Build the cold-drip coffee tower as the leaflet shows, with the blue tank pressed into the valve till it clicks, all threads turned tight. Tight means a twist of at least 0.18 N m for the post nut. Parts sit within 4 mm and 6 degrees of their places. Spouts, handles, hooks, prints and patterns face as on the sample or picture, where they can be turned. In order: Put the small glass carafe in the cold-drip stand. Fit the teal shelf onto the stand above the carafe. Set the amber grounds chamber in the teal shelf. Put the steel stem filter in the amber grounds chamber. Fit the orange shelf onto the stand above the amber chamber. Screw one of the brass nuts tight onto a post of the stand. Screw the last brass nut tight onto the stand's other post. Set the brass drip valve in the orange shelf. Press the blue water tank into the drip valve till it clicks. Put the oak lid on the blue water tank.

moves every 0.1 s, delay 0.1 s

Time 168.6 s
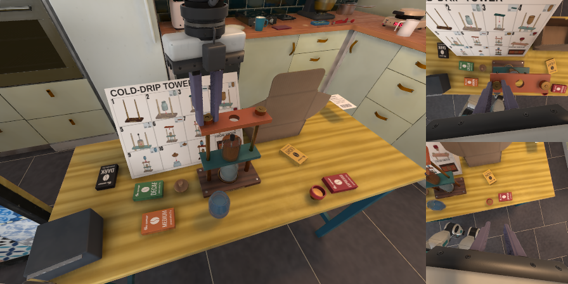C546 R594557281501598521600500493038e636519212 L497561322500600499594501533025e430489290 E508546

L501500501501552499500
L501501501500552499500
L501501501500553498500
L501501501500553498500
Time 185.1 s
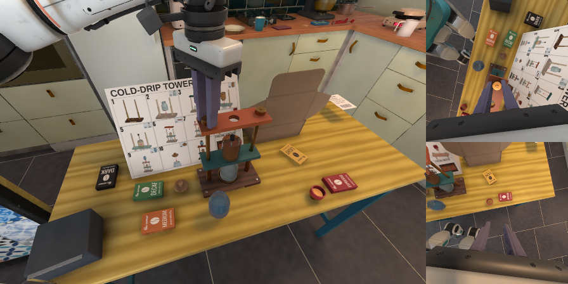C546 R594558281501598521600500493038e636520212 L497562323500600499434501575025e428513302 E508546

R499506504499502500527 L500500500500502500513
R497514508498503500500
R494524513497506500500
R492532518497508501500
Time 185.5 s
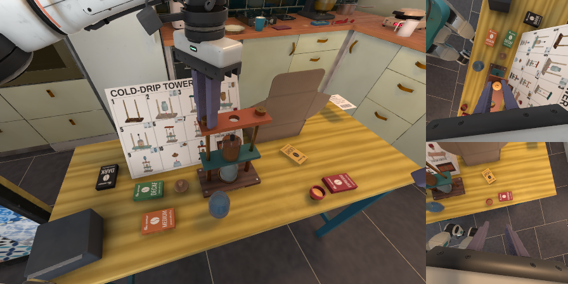C546 R593562283502598519599500490057e636519213 L497562323500600499435501576025e428513302 E508546

R491538522496509501500
R491540523495510501500 L500499500
R490542524496511501500e491488531 L500492500499500500500
R490542524496511501500e490495534 L499484500499498500500e502489497
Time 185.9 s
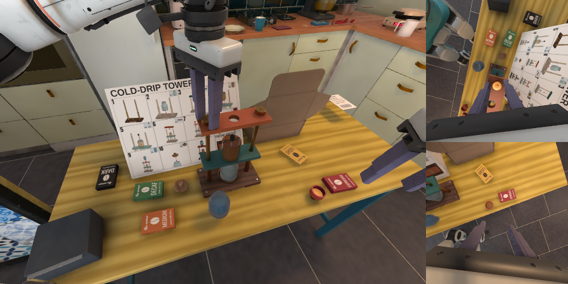C546 R589579293503599511597500475065e634514224 L497561323500600498436501577038e428513301 E508546

R489541524496511502500e490504537 L493477498500492500500e497482494
R489541524496511502500 L486476496500484501500e490477490
R490539523497510502500 L479486494499476501500e482481489
R491535521497509502500 L475496492498471501500e476483487
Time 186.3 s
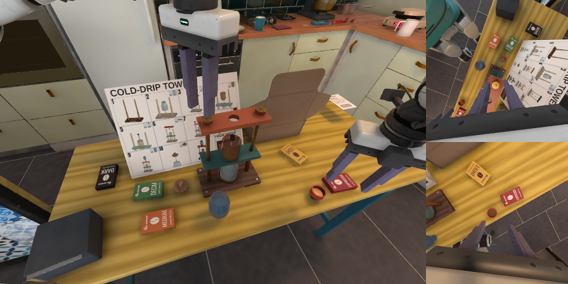C546 R584597303502600503592499460065e628513241 L493552321499600498423501564038e426506299 E508546

R493526516498507502500 L473502491497469501500e474488487
R495517510499504501500 L473502492498468501500
R498508505 L473502492498468501500
R500502502501501500500 L473502491497468500500
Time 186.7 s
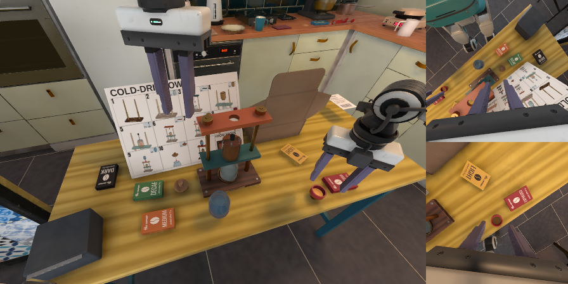C546 R582607309500600499588499452065e624516251 L481552318500600495402501522038e415501293 E508546

R500499500 L473502492497468500500
L474503492497469500500e474500486
L474503492498469500500
L474502492498468500500
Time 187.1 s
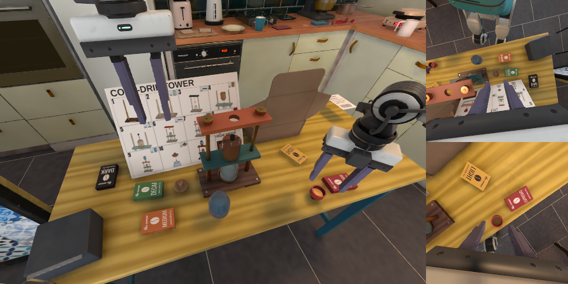C546 R582607309500600500587500451065e624516251 L470554314504600492404501474038e403502288 E508546

L474502492497468499500
L474502493497469499500
L474502493498469499500
L474502493499468499500e475506476
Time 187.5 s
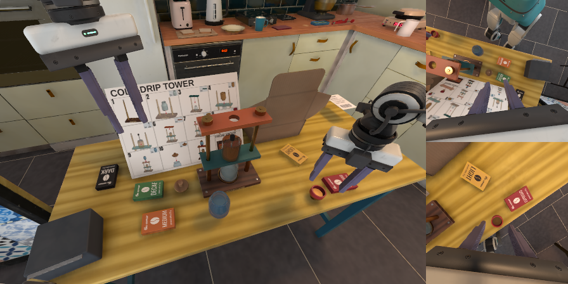C546 R582607309500600500587500451065e624516251 L458555311510599491427501432038e391505280 E508546

R500500500 L474502493498468499500e476507475
L474502493498469498500e477511476
L474503493499469498500
L474503494499468499500
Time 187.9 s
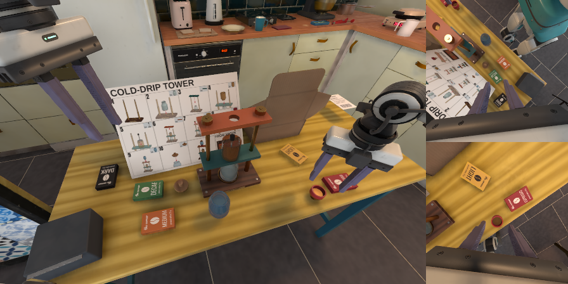C546 R582607309500600500587500451065e624516251 L447556308516599496467501406038e379509269 E508546

L474502494499468499500
L474502494500469498500
L474502494500469498500
L475502495500471498500
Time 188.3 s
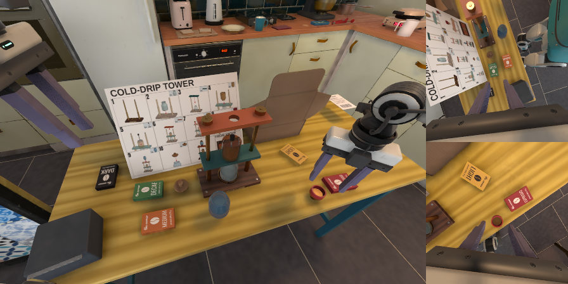C546 R582607309500600500587500451065e624516251 L435557305519598504515501401038e371517258 E508546

L481501497500478499500
L487501498500485500500
L493500499500492500500
L498500499
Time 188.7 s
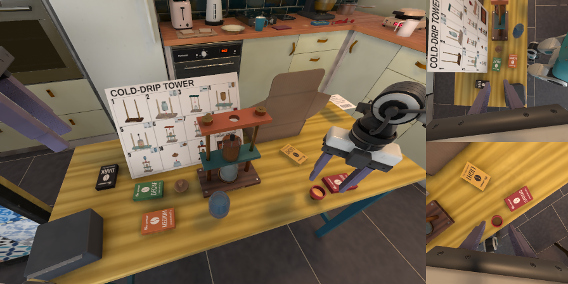C546 R582607309500600500587500451065e624516251 L428557304519598510544501410038e367524250 E508546

hold
hold
R500506500
R500513500
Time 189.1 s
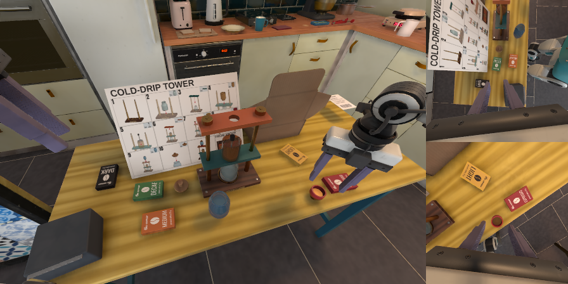C546 R582608309500600500587500451065e624516251 L427557304519598510545501411038e366524250 E508546

R500520500
R500525499
R500523500e501514503
R500517500e501516503
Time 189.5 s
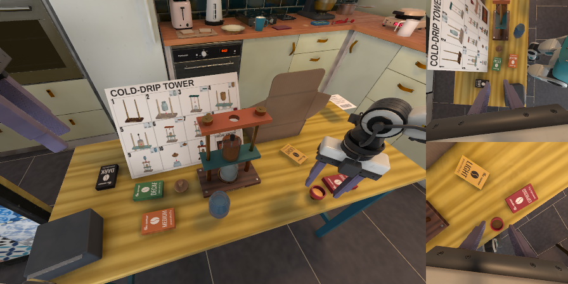C546 R582617309500600500587500451065e623520253 L427557304519598510545500410038e366524250 E508546

R501513500
R500510500
R500506500
R500502500
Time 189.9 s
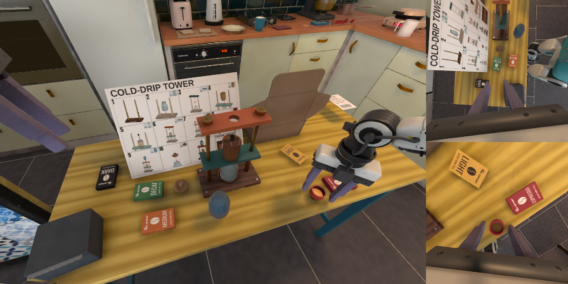C546 R582622309500600500587500451065e624525254 L427557304519598510544501410038e366524250 E508546

hold
hold
R500500500499500500472
hold
hold
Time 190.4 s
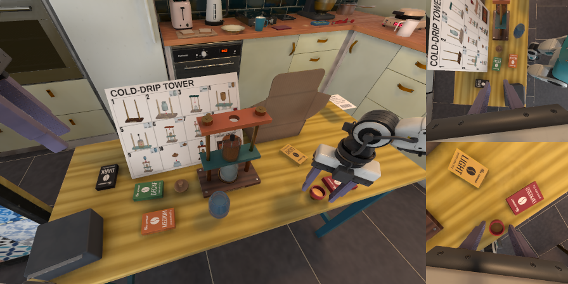C546 R582622309500600499587500451065e623525254 L427557304519598510544500410038e366524250 E508546

hold
hold
hold
hold
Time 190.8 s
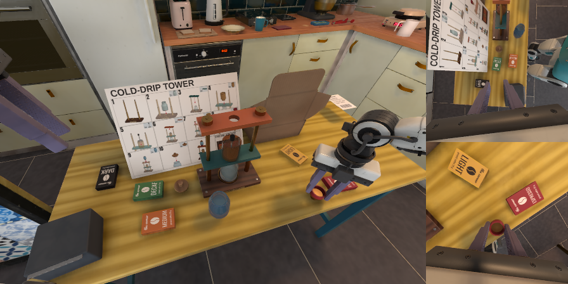C546 R582622309500600499587500451041e623525255 L427557304519598510545500410038e366524250 E508546

hold
R500497500
R500491500
R499481500
R497472500
R492464501
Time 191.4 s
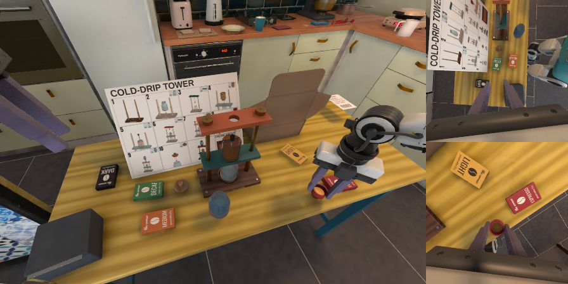C546 R582618309500600499587500451041e624523253 L427557304519598510544500410038e366524250 E508546

R484459501500500500500
R476458501
R471458502e487480510
R468459502e484477511
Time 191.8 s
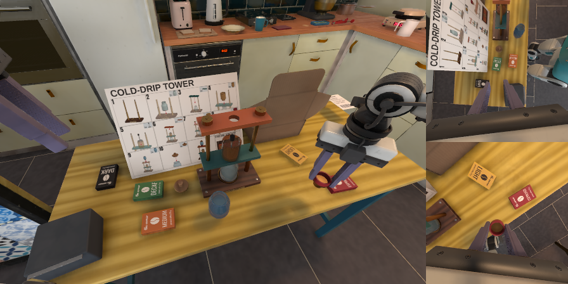C546 R575601309500600500587500451041e622517253 L427557304519598510545500410038e366524250 E508546

R468459502
R468460501
R468460502
R468460503
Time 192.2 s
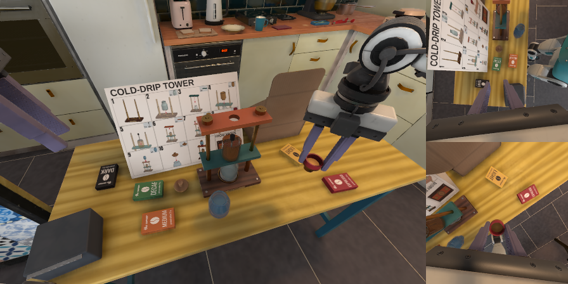C546 R561583310500600500587500452041e615507258 L427557304519598510545500410038e366524250 E508546

R468460503
R467461504
R465463506e470479511
R463466510
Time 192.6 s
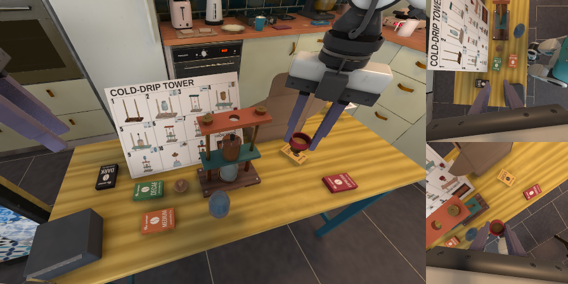C546 R547565311500600500587499451041e604499264 L427557304519598510545501410038e366524250 E508546

R462468513
R461473517
R459478521
R460488523
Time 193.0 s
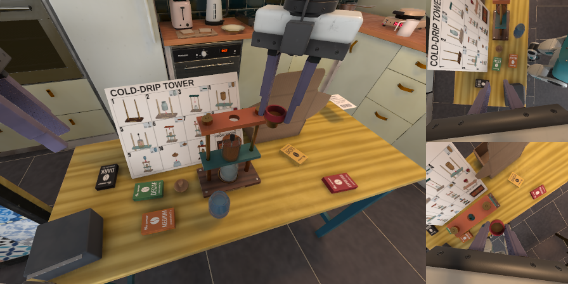C546 R530551317500600499587499451041e587492270 L427557304519598510545501410038e366524250 E508546

R463499524
R473508519
R487514511
R497513504
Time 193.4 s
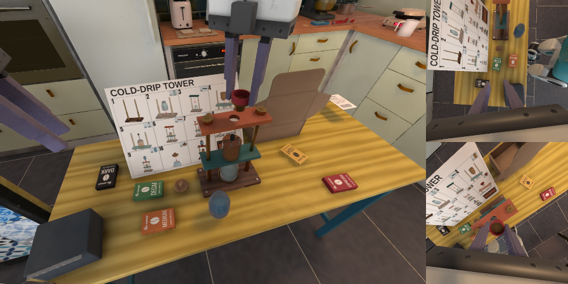C546 R514550326501600499587499452041e569493276 L427557304519598510545501410038e367524250 E508546

R500507501
hold
hold
hold
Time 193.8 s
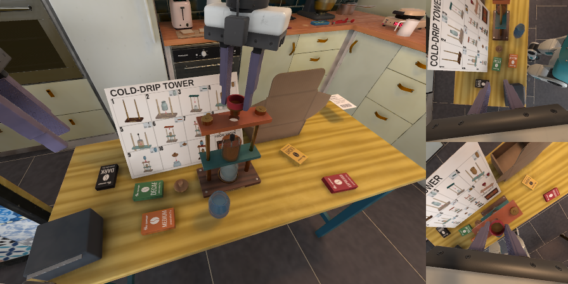C546 R513553327500600500587500452041e569495277 L427557304519598510544500410038e366524250 E508546

R500503500
R500507501
R500510501
R500510500
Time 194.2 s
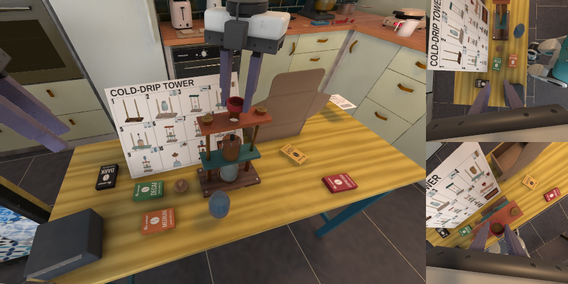C546 R513555327500600500587500451041e569495278 L427557304519598510545500410038e366524250 E508546

R500510500
R500510500
R500510500
R500508500
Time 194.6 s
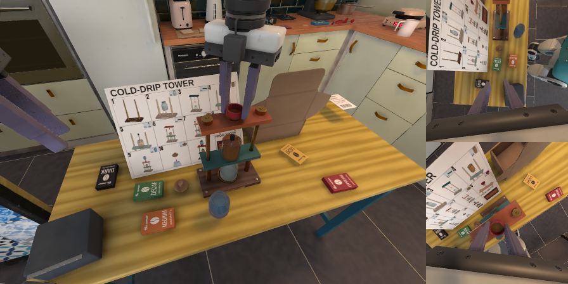C546 R513560327500600500587500451041e570497279 L427557304519598510545500410038e366524250 E508546

R500504500
R500501500
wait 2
R500500500500499500540
R500500500500500500540
